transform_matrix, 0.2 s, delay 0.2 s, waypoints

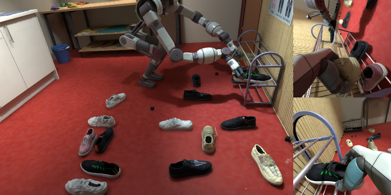R 1008 -163 282, 67 10 -73, 15 -99 0, 69, tips 20 14 153, 29 101 155, 5 106 154. L 915 306 280, 62 26 -74, -39 92 0, 66, tips 22 -12 153, 30 -100 155, 6 -97 155. Base. Camera 1075 -1945 1109, -44 74 -51, 88 45 -11
right matrix: 0.726 0.146 0.672 1.008 0.109 -0.989 0.097 -0.163 0.679 0.003 -0.734 0.282; gripper: 0.069; thumb: 0.020 0.014 0.153; index: 0.029 0.101 0.155; middle: 0.005 0.106 0.154
left matrix: -0.678 -0.389 0.624 0.915 -0.289 0.921 0.260 0.306 -0.676 -0.004 -0.737 0.280; gripper: 0.066; thumb: 0.022 -0.012 0.153; index: 0.030 -0.100 0.155; middle: 0.006 -0.097 0.155
base: 0.000 0.000 0.000

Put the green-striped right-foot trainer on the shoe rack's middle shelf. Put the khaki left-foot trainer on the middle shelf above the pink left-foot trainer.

right matrix: 0.736 0.143 0.662 1.015 0.105 -0.990 0.096 -0.162 0.669 -0.001 -0.744 0.276; thumb: 0.021 0.014 0.153; index: 0.029 0.102 0.155; middle: 0.005 0.107 0.154
left matrix: -0.677 -0.386 0.626 0.922 -0.288 0.922 0.258 0.309 -0.677 -0.006 -0.736 0.275; gripper: 0.065; thumb: 0.021 -0.013 0.153; middle: 0.006 -0.098 0.155
